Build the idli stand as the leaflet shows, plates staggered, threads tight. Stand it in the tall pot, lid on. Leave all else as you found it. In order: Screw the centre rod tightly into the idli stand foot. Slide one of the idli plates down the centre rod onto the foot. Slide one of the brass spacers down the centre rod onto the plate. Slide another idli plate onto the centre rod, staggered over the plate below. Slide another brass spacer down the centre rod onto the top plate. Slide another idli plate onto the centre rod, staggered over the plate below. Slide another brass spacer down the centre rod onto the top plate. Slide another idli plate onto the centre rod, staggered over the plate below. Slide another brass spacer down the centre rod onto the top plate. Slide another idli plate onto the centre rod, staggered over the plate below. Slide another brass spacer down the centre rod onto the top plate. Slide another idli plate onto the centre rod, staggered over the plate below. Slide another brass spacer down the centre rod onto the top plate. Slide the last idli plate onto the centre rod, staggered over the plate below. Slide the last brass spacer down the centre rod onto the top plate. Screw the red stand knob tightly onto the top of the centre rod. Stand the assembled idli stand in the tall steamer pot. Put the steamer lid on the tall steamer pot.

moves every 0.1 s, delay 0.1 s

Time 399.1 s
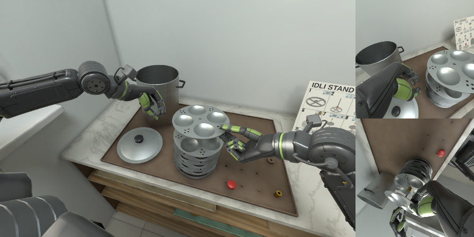C543 R534581324423494563495600503000t515541624i520552625m507552625r490543555l478542550e607602244 L482587349546587481461500408012t515467625i524440625m506440625r490460566l478461559e385550296

R501499498
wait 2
R501502499
R501506500
R502508501
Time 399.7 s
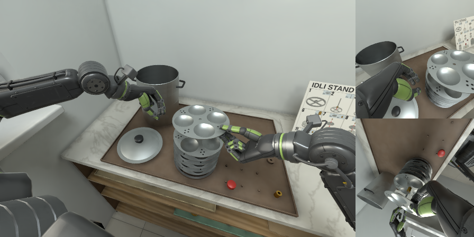C543 R534581324422494563495600503000t515541624i520552625m507552625r490543555l478542550e607602243 L482587348546587481461500408012t515467625i524440625m506440625r490460566l478461559e385550296

R502509501e496507496
R502509500
R501507499
R501505499t505537479m498484491
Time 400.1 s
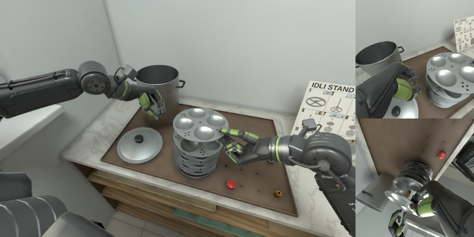C543 R534586325422494563495600503000t515541624i520552625m507552625r490543555l478542550e606604241 L482587349546587481461500408012t515467625i524440625m506440625r490460566l478461559e385550296

R501504499
R501503499
R500501500
R499500499
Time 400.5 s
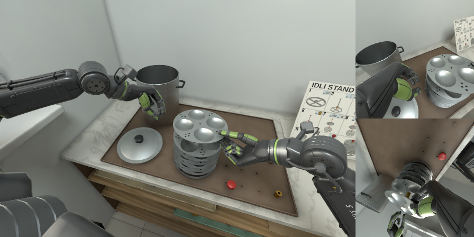C543 R535588325422494563495600503000t514541624i520552625m505551625r490543555l478542550e606605240 L482587349546587481461500408012t515467625i524440625m506440625r490460566l478461559e385550296

hold
R500499497
R501500496
R502500497
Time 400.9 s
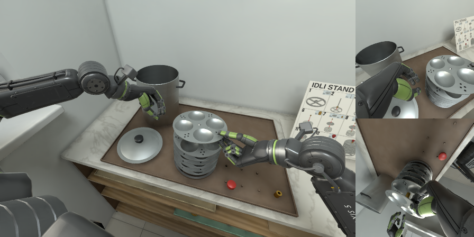C543 R534588325422494563495600503000t514541624i520553625m505551625r490543555l478542550e606606240 L482587348546587481461500408012t515467625i524440625m506440625r490460566l478461559e385550296

hold
R502500499
R502500500
R501502499t504536479
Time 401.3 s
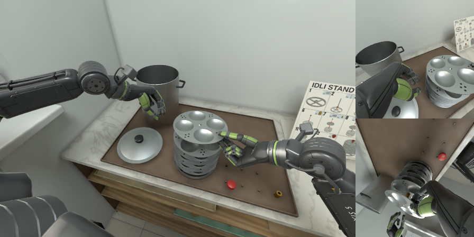C543 R535589325423494563495600503000t514541624i520553625m505551625r490543555l478542550e606606239 L482587348546587481461500408012t515467625i524440625m506440625r490460566l478461559e385550296

R499504498
R499504498
R500503498
hold
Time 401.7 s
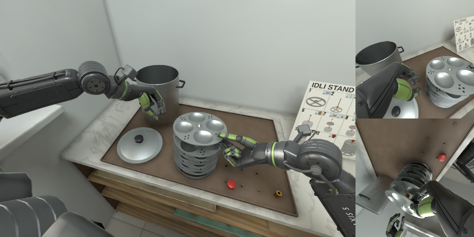C543 R534591325422494563496600503000t514541624i520553625m505551625r490543555l478542550e606607239 L482587348546587481461500408012t515467625i524440625m506440625r490460566l478461559e385550296

hold
hold
R501500499498499497500
R501501499495499493500
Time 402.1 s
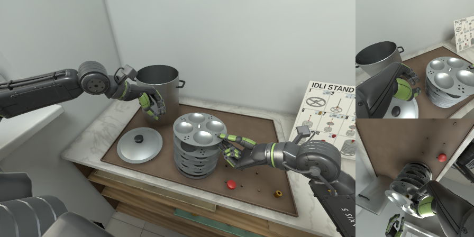C543 R535591325423494563496600503000t514541624i520553625m505551625r490543555l478542550e606607238 L482587348546587481461500408012t515467625i524440625m506440625r490460566l478461559e385550296

R500502498492500490500
R500504498490500487500
R500505499490500487500
R501507499491500488500
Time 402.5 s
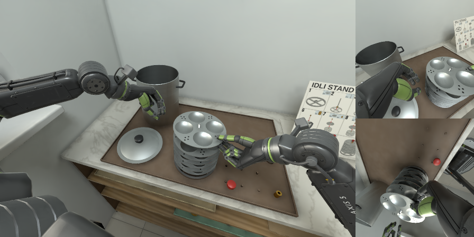C543 R534593325423513562510599492000t513542623i520553625m505552625r490543555l478542550e606601246 L482587349546587481461500408012t515467625i524440625m506440625r490460566l478461559e385550296

R501507499493500491500
R501504499496500495500t502527486i500485493m500487492
R500502498498500498500t501510497i500495499m500495498
R500500498t500499500i499501500m499500500
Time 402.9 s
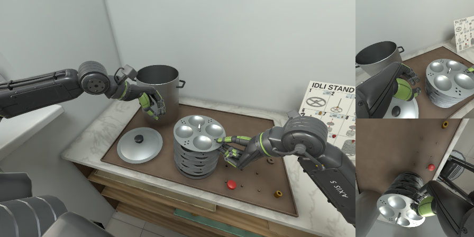C543 R535597325426529560523596482000t514542623i521553625m506553626r490543555l478542550e606596252 L482587348546587481461500408012t515467625i524440625m506440625r490460566l478461559e385550296

Rt499497500i498503500m497502500
Rt500495499i499505499m499504499
Rt501493500i501508500m500508499r500498504l500498504
Ri502505500m501508499r500499503l500499503
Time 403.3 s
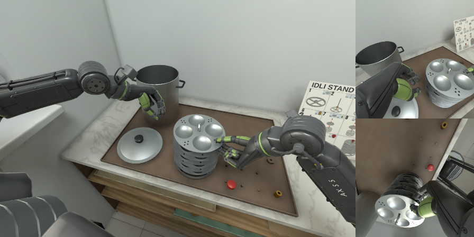C543 R535597325426530560524595481002t513538623i520556625m505555626r490543555l478542550e605596253 L482587348546587481461500408012t515467625i524440625m506440625r490460566l478461559e385550296

Ri503502501m501507500r500498506l501498505
Rt501499501m501505500r500499504l500499503
Ri501500500m501503500
Rr500500502l500500502
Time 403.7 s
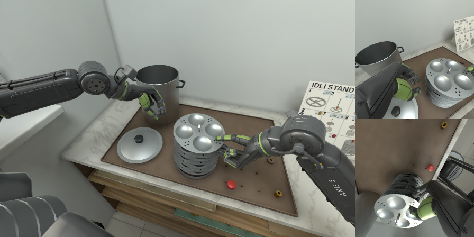C543 R534597325426530560524595481015t515533624i523561626m506564625r490541562l478540556e605596253 L482587348546587481461500408012t515467625i524440625m506440625r490460566l478461559e385550296

Rm501500501r500500502
Rm501499501r500500502l501500502
Rm501498501r500500502
Rr500500502l500500502
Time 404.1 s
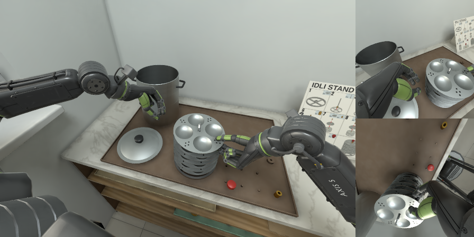C543 R535597325426530560524595481015t515533625i523561625m507564625r490540564l478539558e605596253 L482587348546587481461500408012t515467625i524440625m506440625r490460566l478461559e385550296

R504499496m500498500l500500501
R510498491
R515494487m499499500
R518489485
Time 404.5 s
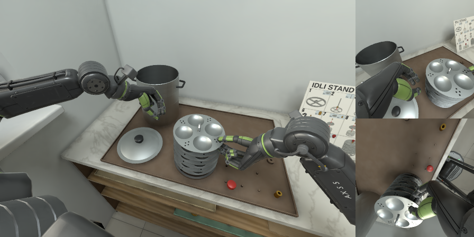C543 R537597323426530560524595481014t515533625i523561625m507562625r490540566l478539559e607596250 L482587348546587481461500408012t515467625i524440625m506440625r490460566l478461559e385550296

R518489485497504502500t500494500i500505500m499505500
R516493487491511505500
R516500489486519508500
R516506490481526511500
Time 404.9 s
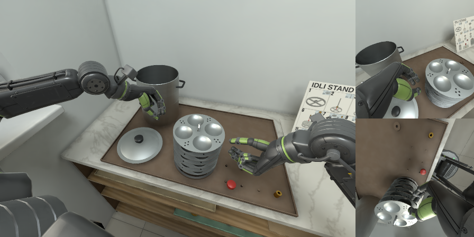C543 R544594318430532564518595473022t515528625i523565625m506565625r490540566l478539559e612594246 L482587349546587481461500408012t515467625i524440625m506440625r490460566l478461559e384550296

R516510490478530513500
R517510491478531513500e498508494
R516510491477531512500
R516510491477531512500
